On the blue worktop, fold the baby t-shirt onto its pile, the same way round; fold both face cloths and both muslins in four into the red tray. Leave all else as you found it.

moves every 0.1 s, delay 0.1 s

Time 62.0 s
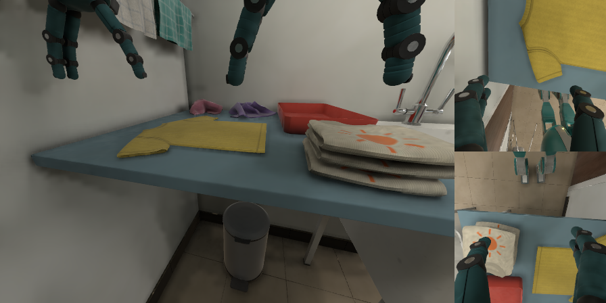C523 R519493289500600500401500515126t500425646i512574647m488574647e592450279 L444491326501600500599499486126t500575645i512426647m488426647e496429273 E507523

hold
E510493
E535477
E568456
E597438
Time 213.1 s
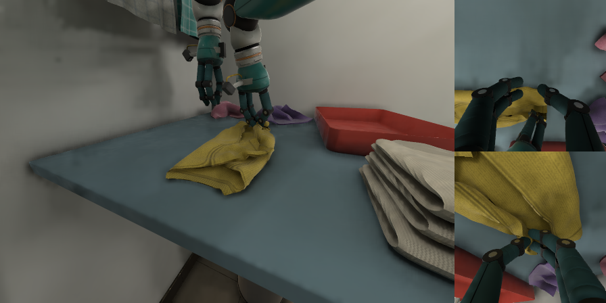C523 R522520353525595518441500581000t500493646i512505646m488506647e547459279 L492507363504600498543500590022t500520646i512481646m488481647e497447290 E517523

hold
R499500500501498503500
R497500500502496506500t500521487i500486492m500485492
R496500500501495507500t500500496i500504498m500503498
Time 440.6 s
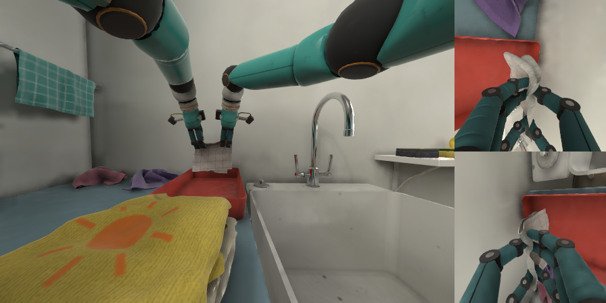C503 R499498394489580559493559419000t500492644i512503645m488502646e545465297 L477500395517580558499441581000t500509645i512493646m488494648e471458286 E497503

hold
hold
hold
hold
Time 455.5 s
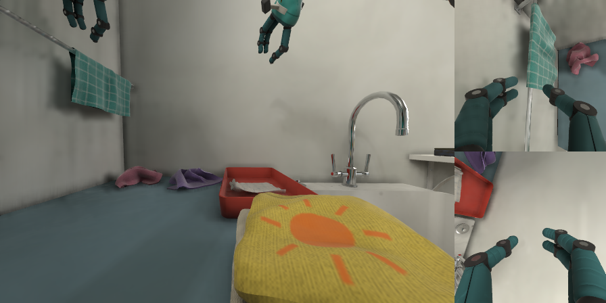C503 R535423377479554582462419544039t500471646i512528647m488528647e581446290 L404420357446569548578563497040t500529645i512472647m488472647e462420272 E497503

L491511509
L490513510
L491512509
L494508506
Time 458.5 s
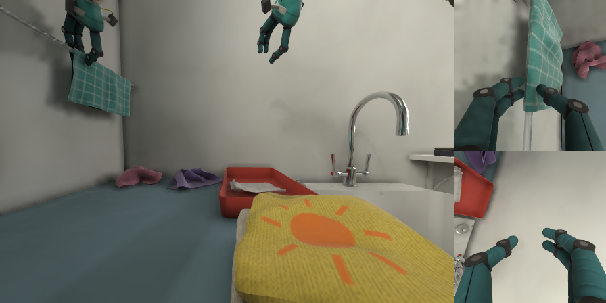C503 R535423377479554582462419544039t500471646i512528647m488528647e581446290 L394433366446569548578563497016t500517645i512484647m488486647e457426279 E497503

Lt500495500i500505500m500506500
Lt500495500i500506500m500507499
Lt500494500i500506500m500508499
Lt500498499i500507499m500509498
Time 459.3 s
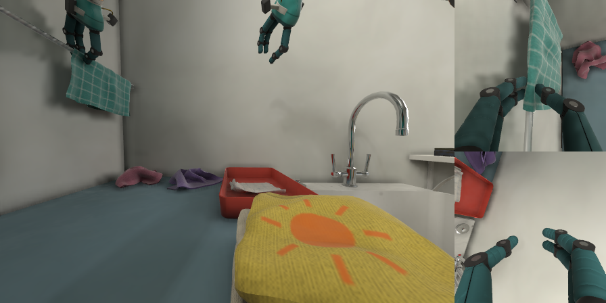C503 R535423377479554582462419544039t500471646i512528647m488528647e581446291 L394433366446569548578563497009t500515646i512487648m488489648e457426279 E497503

hold
Li500511496
hold
hold
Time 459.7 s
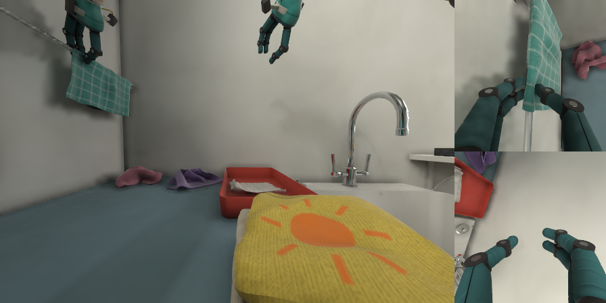C503 R535423377479554582462419544039t500471646i512528647m488528647e581446290 L394433366446569548578563497009t500514646i512487648m488489648e457426279 E497503

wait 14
L501499500t500481492i500516494m500517493
Lt500473486i500522490m500523489
L502498500t500471484i500524488m500525487
L503497500
L503496500
L504495500
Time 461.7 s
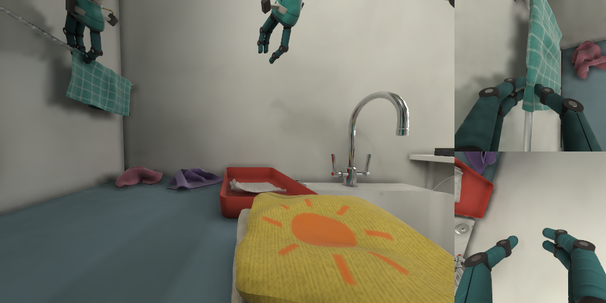C503 R535423377479554582462419544039t500471646i512528647m488528647e581446290 L394433366446569548578563497008t500513646i512487647m488489648e457426279 E497503

hold
L505494500
L506493500
L506492500
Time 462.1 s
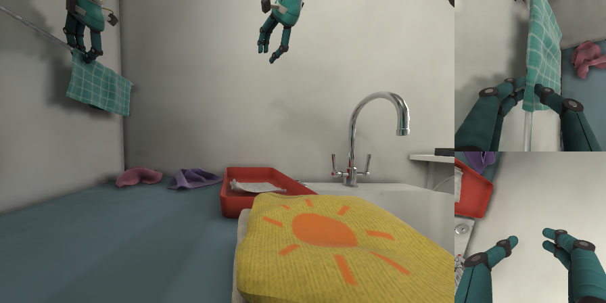C503 R535423377479554582462419544039t500471646i512528647m488528647e581446290 L394433366446570548578562497008t500513646i512487647m488489648e456426279 E497503

L507492500
L507491500
L508490500
hold
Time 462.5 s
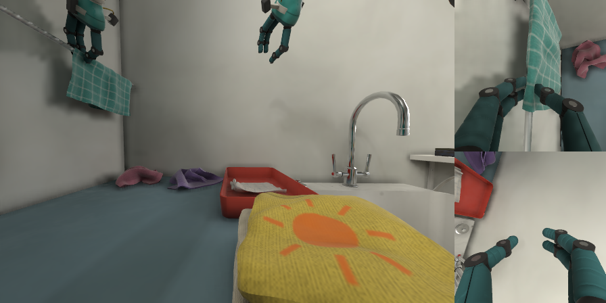C503 R535423377479554582462419544039t500471646i512528647m488528647e581446290 L394433366446570547578562497008t500513646i512488647m488489648e456426279 E497503

L509489499
L510489499
L510489499i500523489
L510489499
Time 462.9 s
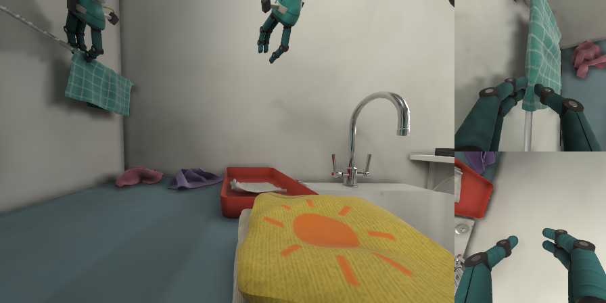C503 R535423377479554582462419544039t500471646i512528647m488528647e581446290 L395432366446570547578562497008t500513646i512489647m488488649e456426278 E497503

L510489500
L509490500m500527486
L502500500t500480488i500515493m500522489
hold
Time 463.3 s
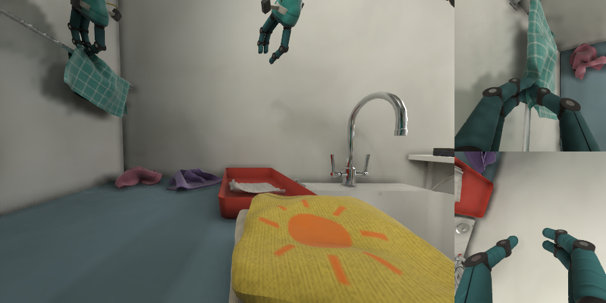C503 R535423377479554582462419544039t500471646i512528647m488528647e580446291 L397429366446569548578563497000t500506643i512496644m488493647e455425278 E497503

Lt500482490i500513494m500519491
Lt500485492i500510495m500516492
Lt500489495i500507497m500513494
Lt500493497i500504499m500510496
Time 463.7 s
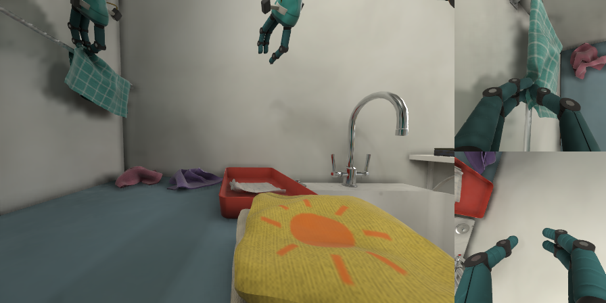C503 R535423377479554582462419544039t500471646i512528647m488528647e581446291 L397429366446569548578563497000t500506643i512495644m488493647e456425278 E497503

Lt500497499i500501500m500507497
Lt500499500i500501500m500505498
Li500501500
Lt500498499
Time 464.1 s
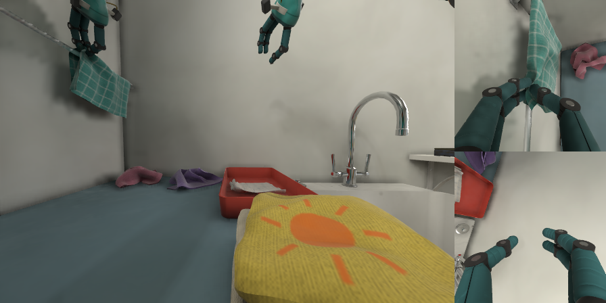C503 R535423377479554582462419544039t500471646i512528647m488528647e581446291 L397429366446569548578563497000t500508644i512494645m488493647e456425278 E497503

Lt500497499
hold
hold
Lm500506498
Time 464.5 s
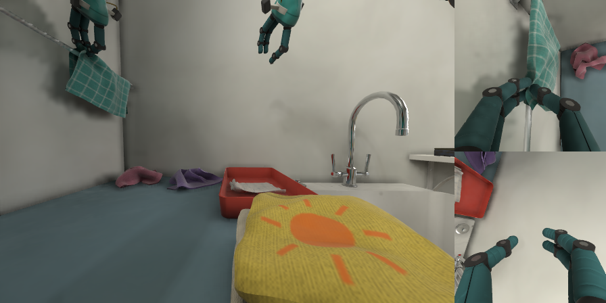C503 R535423377479554582462419544039t500471646i512528647m488528647e581446291 L397429366446569548578563497000t500508645i512494646m488493647e456425278 E497503

Li500502499
hold
hold
hold
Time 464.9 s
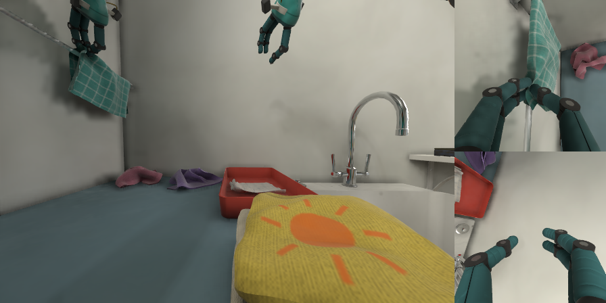C503 R535423377479554582462419544039t500471646i512528647m488528647e581446291 L397429366446569548578563497000t500508645i512494646m488493647e456425278 E497503

hold
hold
hold
hold
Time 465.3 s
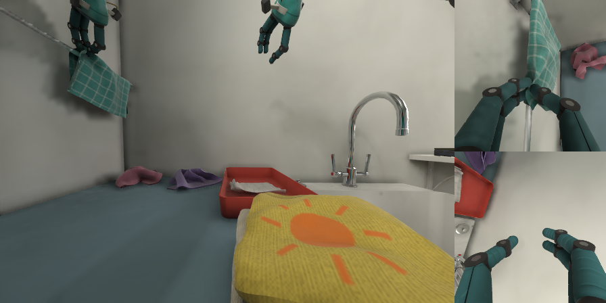C503 R535423377479554582462419544039t500471646i512528647m488528647e581446291 L397429366446569548578563497000t500508645i512494646m488493647e456425278 E497503

hold
L497498498
L494496495e499494496
L492495491t500496498
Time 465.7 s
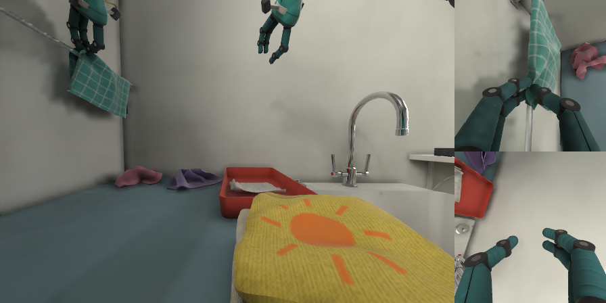C503 R535423377479554582462419544039t500471646i512528647m488528647e581446290 L396429365446569548578563497000t500508645i512494646m488494647e455425278 E497503

L493495488t500495498i500503499m500506498
L496497486t500494498i500504499
L498498485t500493497m500507497
L500500483t500492497i500505498m500508497
